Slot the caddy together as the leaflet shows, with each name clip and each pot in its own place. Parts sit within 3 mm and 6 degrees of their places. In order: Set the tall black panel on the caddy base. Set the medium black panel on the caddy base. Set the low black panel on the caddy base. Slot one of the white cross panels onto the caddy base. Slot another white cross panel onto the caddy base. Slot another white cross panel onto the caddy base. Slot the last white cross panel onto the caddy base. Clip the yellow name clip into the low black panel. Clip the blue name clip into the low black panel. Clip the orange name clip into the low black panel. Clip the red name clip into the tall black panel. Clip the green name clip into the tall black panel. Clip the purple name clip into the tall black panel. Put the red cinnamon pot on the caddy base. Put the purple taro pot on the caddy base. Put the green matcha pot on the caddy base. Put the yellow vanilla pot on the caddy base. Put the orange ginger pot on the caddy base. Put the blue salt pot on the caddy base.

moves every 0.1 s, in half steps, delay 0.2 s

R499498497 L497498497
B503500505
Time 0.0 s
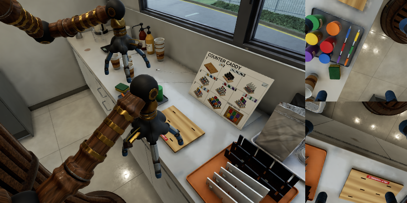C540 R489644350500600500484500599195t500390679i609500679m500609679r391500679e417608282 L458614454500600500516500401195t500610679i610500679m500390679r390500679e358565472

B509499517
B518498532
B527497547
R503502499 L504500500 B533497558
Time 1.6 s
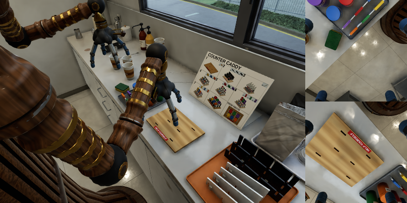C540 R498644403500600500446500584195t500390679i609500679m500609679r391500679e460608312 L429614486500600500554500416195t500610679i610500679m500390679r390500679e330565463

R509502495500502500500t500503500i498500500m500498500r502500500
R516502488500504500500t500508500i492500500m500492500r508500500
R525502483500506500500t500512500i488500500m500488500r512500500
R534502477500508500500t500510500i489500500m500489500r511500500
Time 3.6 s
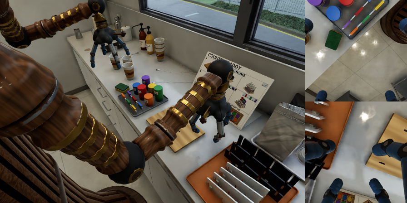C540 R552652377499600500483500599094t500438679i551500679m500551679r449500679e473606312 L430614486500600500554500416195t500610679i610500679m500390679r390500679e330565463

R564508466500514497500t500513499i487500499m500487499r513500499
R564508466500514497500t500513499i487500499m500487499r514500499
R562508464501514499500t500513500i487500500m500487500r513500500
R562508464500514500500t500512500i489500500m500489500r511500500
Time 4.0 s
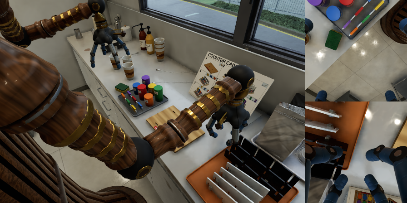C540 R568655369500600500495500600058t500456679i534500679m500534679r466500679e481603314 L430614486500600500554500416195t500610679i610500679m500390679r390500679e330565463

R564508463499514499500t500511500i495500500m500495500r505500500
R565508465500514497500t500512500i496500500m500496500r504500500
R564508466500514497500t500503498i493500497m500493497r507500497
R562508464500514497500t500511494i479500490m500479490r520500490
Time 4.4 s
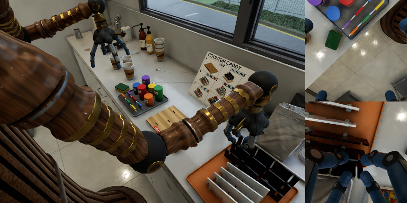C540 R583657362499600500506500600034t500471679i525500679m500525679r475500679e490599316 L430614486500600500554500416195t500610679i610500679m500390679r390500679e330565463

R558508466501512499500t500503500i501500500m501500500r499500500
R555506468501512499500t500508498i492500496m500492496r509500496
R548504472499512499500t500514493i483500489m500483489r517500489
R539504478499508499500t500498502i507500503m500507503r493500503
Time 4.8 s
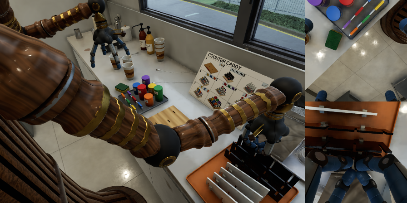C540 R595659356499600501514499599017t500478676i515500675m500515675r484500675e497596317 L430614486500600500554500416195t500610679i610500679m500390679r390500679e330565463

R528502483500506497500m500512506
R518500487
R509500492501502499500
hold
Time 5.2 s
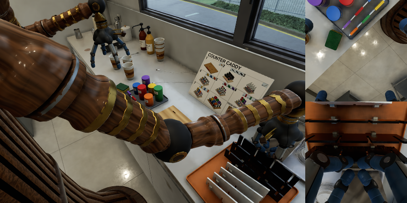C540 R603660352500600500521500598022t500478678i520500677m500520677r480500677e503592318 L430614486500600500554500416195t500610679i610500679m500390679r390500679e330565463

hold
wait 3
R499498496
R497498494
hold
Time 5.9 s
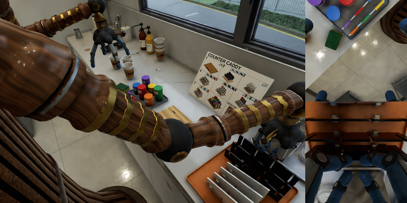C540 R604660351500600501521499598027t500476679i523500678m500523679r477500679e504592318 L430614486500600500554500416195t500610679i610500679m500390679r390500679e330565463

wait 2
R497500497
R497504497
R497518497499500501500
R499530496
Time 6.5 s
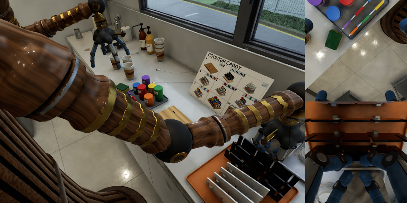C540 R603660351500600501521499598027t500476679i523500678m500523679r477500679e504592318 L430614486500600500554500416195t500610679i610500679m500390679r390500679e330565463

R500530497e502496509
R499524496e500498508
R499512499e500498503
Re501496501
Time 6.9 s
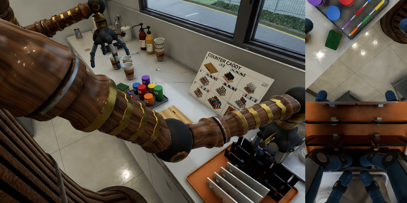C540 R603667351499600500521500598027t500476679i523500678m500523679r477500679e504592319 L430614486500600500554500416195t500610679i610500679m500390679r390500679e330565463

hold
hold
Rt500503500i498500500m500497500r502500500
Rt500505500i496500500m500495500r504500500
Rt500505500
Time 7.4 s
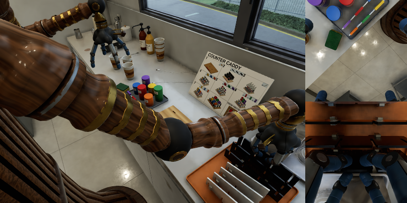C540 R603668351500600500521500598027t500476679i523500678m500523679r477500679e504592319 L430614486500600500554500416195t500610679i610500679m500390679r390500679e330565463

Rt500505500i495500500m500495500r505500500
Rt500505500i495500500m500495500r505500500
Rt500505500i495500500m500495500r505500500
Rt500505500i495500500m500494500r505500500
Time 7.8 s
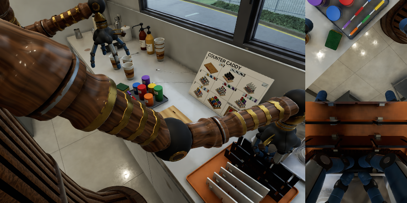C540 R603668351500600500521500598016t500482679i519500679m500518679r481500679e504592319 L430614486500600500554500416195t500610679i610500679m500390679r390500679e330565463

Rt500500499i495500500m500499499r501500500
Rt500504497i495500497m500493496r506500497
Rt500512493i485501490m501482489r516500490
Rt500519489i476501483m501473483r526499483
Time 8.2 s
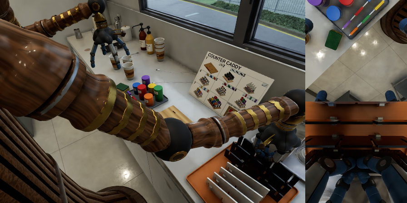C540 R603667351500600500521500598010t500485680i515500680m499515680r484500680e504592319 L430614486500600500554500416195t500610679i610500679m500390679r390500679e330565463

Rt500520488i474502482m502471481r528498481
R497494497i476502483
R497480497m503473481r526497482
R499460499i477502484
